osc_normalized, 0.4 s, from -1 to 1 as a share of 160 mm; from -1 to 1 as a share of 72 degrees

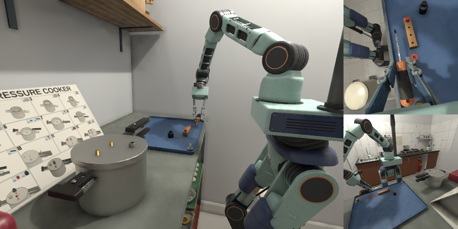R 345 -303 874, -3 53 -85, 100 6 0, 26. Base. Camera 235 719 1124, 25 -94 -23, -97 -26 2

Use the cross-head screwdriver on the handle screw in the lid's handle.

[-0.002, -0.006, -0.014, 0.005, 0.000, 0.000, 1.00, 0.000, 0.000, 0.000]
